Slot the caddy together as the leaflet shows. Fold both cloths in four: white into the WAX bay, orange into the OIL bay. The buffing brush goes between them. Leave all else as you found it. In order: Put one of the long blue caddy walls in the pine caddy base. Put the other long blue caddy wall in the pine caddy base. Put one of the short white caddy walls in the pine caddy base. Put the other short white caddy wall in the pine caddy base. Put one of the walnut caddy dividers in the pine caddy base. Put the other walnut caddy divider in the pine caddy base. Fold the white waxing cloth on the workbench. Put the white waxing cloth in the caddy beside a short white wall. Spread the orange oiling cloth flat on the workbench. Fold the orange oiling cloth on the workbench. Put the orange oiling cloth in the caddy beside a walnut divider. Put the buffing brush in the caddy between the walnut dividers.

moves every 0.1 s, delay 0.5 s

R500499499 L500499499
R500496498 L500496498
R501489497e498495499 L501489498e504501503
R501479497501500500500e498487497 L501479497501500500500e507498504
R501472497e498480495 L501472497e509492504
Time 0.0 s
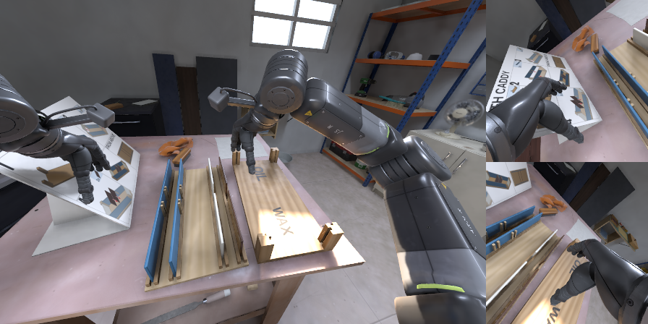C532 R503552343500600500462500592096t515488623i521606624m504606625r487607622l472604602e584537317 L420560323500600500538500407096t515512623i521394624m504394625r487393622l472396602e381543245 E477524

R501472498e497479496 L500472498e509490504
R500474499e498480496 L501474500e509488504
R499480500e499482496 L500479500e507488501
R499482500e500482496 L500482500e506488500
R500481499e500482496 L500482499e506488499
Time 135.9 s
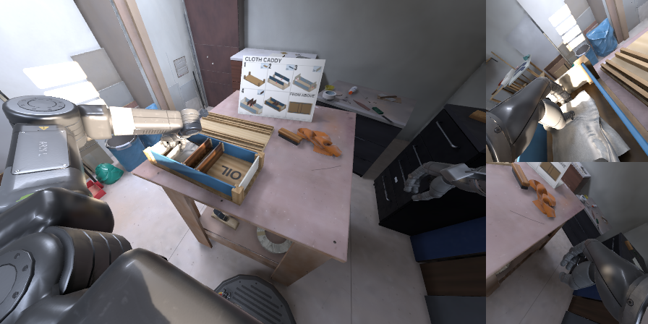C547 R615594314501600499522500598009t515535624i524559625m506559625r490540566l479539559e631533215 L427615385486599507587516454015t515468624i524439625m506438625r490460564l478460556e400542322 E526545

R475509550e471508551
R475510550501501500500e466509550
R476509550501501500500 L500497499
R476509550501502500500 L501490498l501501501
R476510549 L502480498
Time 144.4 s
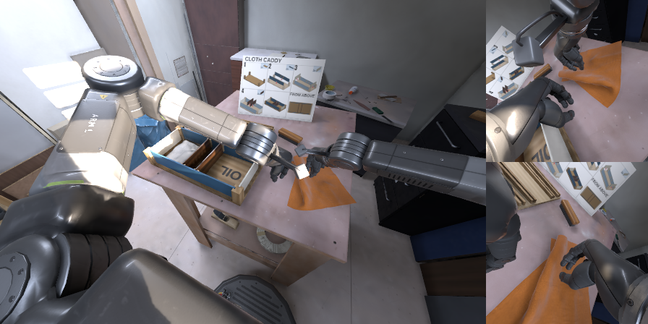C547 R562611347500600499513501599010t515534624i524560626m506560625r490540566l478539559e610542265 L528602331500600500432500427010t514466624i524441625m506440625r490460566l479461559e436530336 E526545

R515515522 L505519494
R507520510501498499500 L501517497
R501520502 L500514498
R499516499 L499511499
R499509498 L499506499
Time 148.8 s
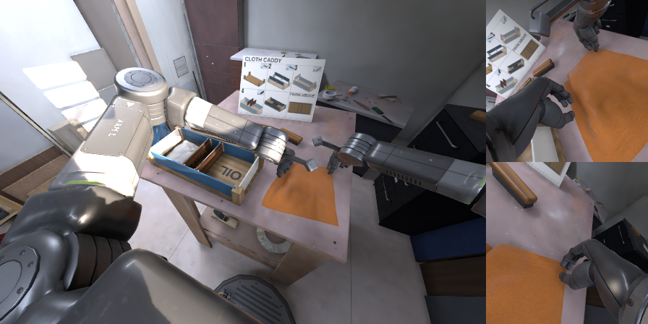C547 R585620355499600499551501586010t515534624i524559625m506560625r490540566l478539559e609548266 L535610347499600499442499419014t514468624i523438625m506439625r490460566l479461559e446537338 E526545

Rt501500500 L501516501
L499512499
L499503499
Ri500499500 Lt501500500i501499500
hold
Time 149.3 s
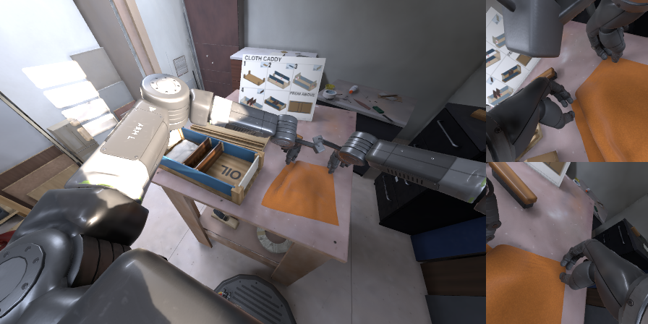C547 R585619355499600500551501586011t514534624i524559625m506560625r490540566l478539559e609547266 L545614363499600499442499419014t514468624i523438625m506439625r490460566l479461559e456541339 E526545

Ri499499501
L495502500i500499501
L489502504
R500501499499500499500i500501500 L482502508m500499501
L478502509
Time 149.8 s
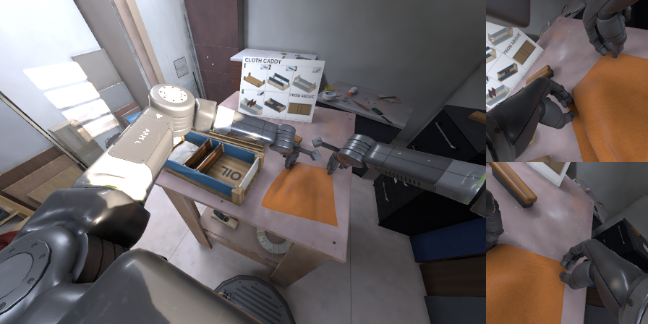C547 R585621355499600500551501586010t515535624i524559625m506560625r490540566l478539559e609548267 L546621364500600500441500419013t515468624i524439625m506439625r490460566l479461559e457545339 E526545

L475502510t500500501
L475501510m500499500
Ri501502500 L477501510i500498500
L479501509t499500499
L484501507
L491501503
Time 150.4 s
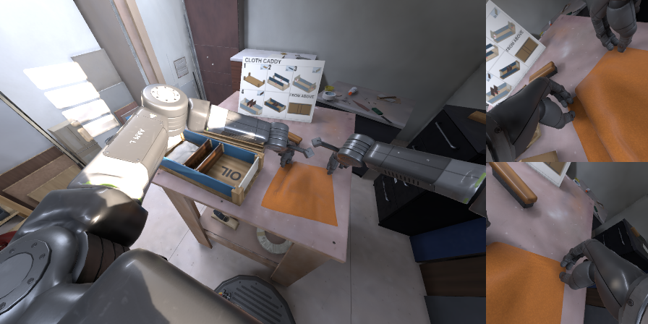C547 R585621355500600499551501586009t515534624i523558625m506560625r490540566l478539559e608548267 L541620367500600500441500419014t515468624i524439625m506439625r490460566l479461559e452545340 E526545

Ri500502501
L498501499i500500501
hold
R500500498t500496501i500505501m500503500 L498500499t500499500i500501500m500501500
R500495498t500489500i500512500m500508500 L498496499t500503500i500497499m500497500
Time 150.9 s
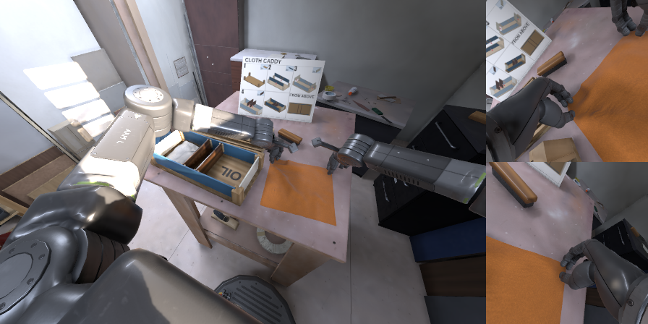C547 R585621355500600499551501586010t515535624i524559625m506560625r490540566l478539559e608548267 L531620372500600500442500419014t515467624i524438625m506438625r490460566l479461559e443545339 E526545

R500489498t500482500i500520500m500513500 L499490499t500510501i500490500m500490500
R499479498t500482499i500519499m500513500 L500480498t500515501i500486500m500486500
R497473495500498500500t500492500i500508500 L499473493m500489500
R493476484500491500500i500499500 L497476482500499500500t500507500
R488484473500485500500t500502500 L496484471500497500500e493488498
R485493465500481500500 L495494462500496500500
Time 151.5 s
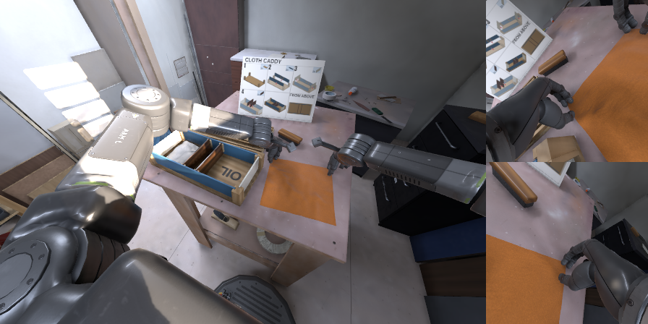C547 R585620355500600499551501586023t515528625i524567626m506565625r490540566l478539559e609548267 L530620372499600500442499419017t515469624i524437625m506437625r490460566l479461559e442545339 E526545

R484499463500479500500 L495499460500497501500
R484503464500479500500 L495503461500497501500
R486505467500481500500e514501479 L495506465500497500500
R489511475500486501500e509502486 L496511473e503505501
R493515485500492501500 L497515483499499500500e506506501
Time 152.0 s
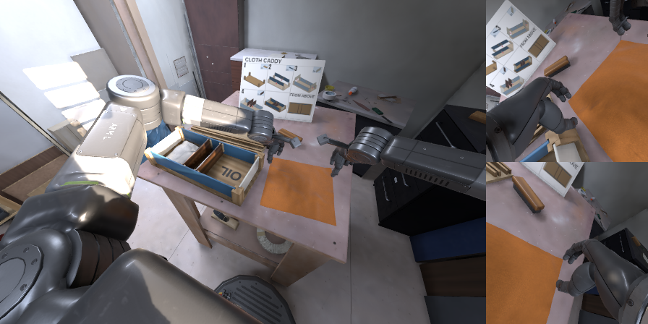C547 R582610347500600499539501592044t515517624i523577625m506576625r490540566l478539559e613542261 L529610364500600500444500417043t515482625i524424625m506424625r490460566l479461559e439540338 E526545

R496516493499496500500 L499516492
R499516497 L499516497
R499514499 L499514499
R500510499 L499510499
R500505499 L500505499
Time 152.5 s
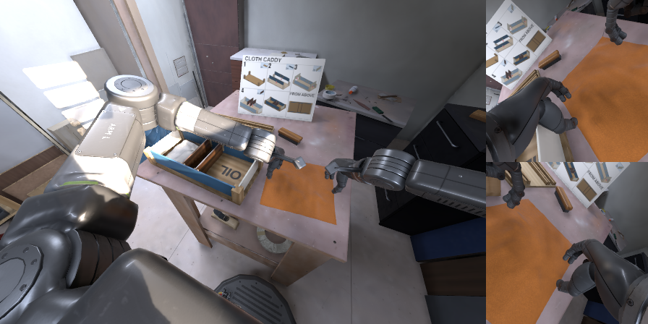C547 R574613332501600500508500600044t515517624i523576625m506576625r490540566l478539559e621542250 L526613347500600500448500415044t515483625i524424625m506424625r490460566l479461559e438540338 E526545

hold
hold
R500502499t500504500i500495500m500495500 L499502499t501494500i500505500m500505500
L499503499
R500503498t500504500m500495500 Li500505500
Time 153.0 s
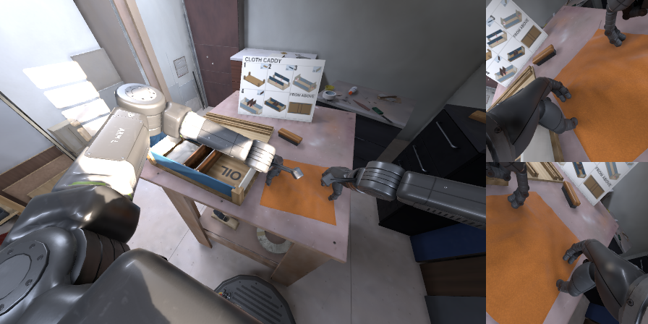C547 R574620331501600499506501600044t515517624i523576625m506576625r490540566l478539559e621546250 L526620346500600500448500415043t515483625i524424625m506424625r490460566l479461559e440544339 E526545

Rt500504500i500496500m500495500 Lt500494500i500505500m500504500
Rt500504500i500496500 Li500505500m500504500
Rt500504500i500496500m500495500 L499502499t500494500i500505500m500504500
Rt500504500i500496500m500495500 Lt500494499i500505500m500504500
R500504499t500505500i500496500m500495500 L500503500t501494499i500505500m500504500
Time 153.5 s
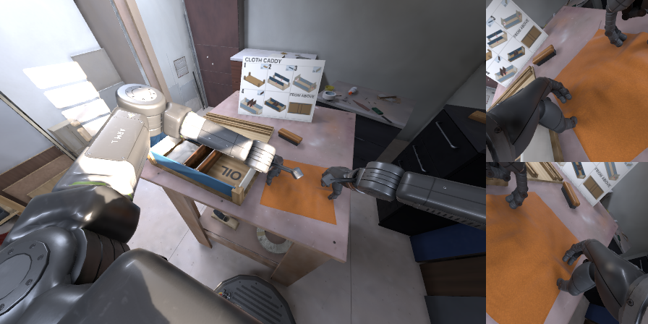C547 R574620332501600499506501600037t515520624i524573625m506572625r490540566l478539559e622546250 L526620347500600500448500415037t515480625i524428625m506428625r490460566l479461559e440544339 E526545

Rt500505500i500496500m500495500 Lt501494500i500506500m500504500
R500503498t500505500i500496500m500495500 Li500506500m500504500
R501503498500500500500t501506500i500496500m500495500 Lt500496500i500506500m500504500
Rt501506500i500496500m500495500 Lt500495500i500506500m500504500
Rt501506500i500496500m500495500 Lt500495500i499507500m500505501
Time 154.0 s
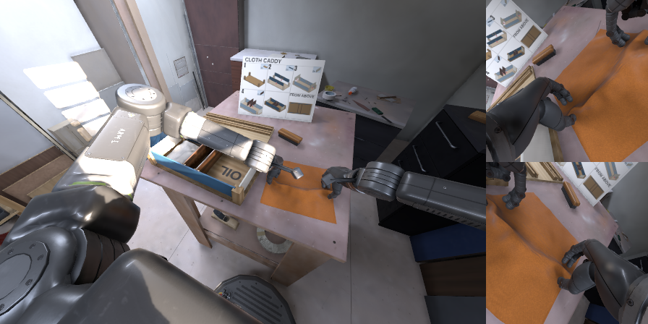C547 R574620332501600499506501600028t515523624i523567625m506565625r490540566l478539559e622546250 L526620346500600500448499415025t515474624i524435626m506434625r490460566l479461559e440544339 E526545

Rt500507500i500496500m500495500 Lt500495500i499507499m500505500
Rt500507499i500495500m500495500 Lt500494500i500507499m500505500
Rt500508499i500495500m500495500 Lt500494500i500507499m500506500
Rt500507499i500495500m500495500 Lt500493499m500506499
R500502499i500495500m500495500 Lt500499499i499504499m500506499
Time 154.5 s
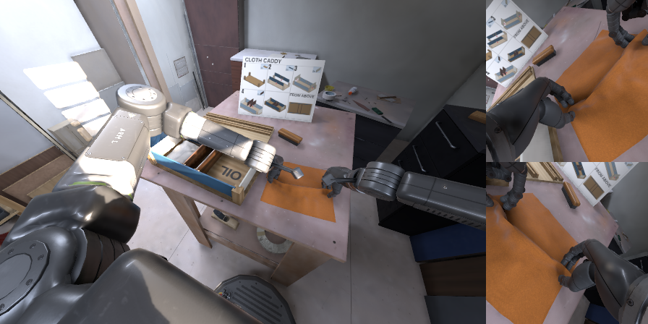C547 R574620332500600499506501600016t515528625i524561625m507558625r490540566l478539559e622546250 L527620347500600500448500415011t515468625i524443626m506440625r490460566l479461559e440545339 E526545

R500503499t500506500i500495500m500495500 Lm500507499
Rt500501499i500494499m500499499 L498503500t500496499i499502499m500504499
Rt500504499i500496499m499497499 Lt501488497i499504499m499502498r500500499
Rt501512496i499495498m499494497r500500499 Lt502482494i498506497m499504496r500500497l500500498
Rt502518494i497493497m499490496r500500497l501500497 Lt502477492i497508496m499508495
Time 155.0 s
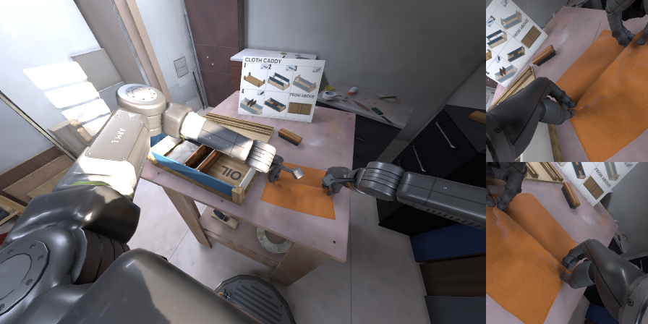C547 R574620332501600500506500600002t515535625i524554626m507551626r490540566l478539559e622546250 L527620346500600500448499415000t515464625i524450626m506447626r490460566l479461559e440545339 E526545

Rt502522493i497492497m498489495 Lr500500497l501500497
Rr500500497 Lt502479493r500500497
Rr500500497l501500498 Lr500500497l501500498
Rl501500498 Li497511496r500500497l500500498
Ri497491496r500500497l500500498 Lr500500497l500500498
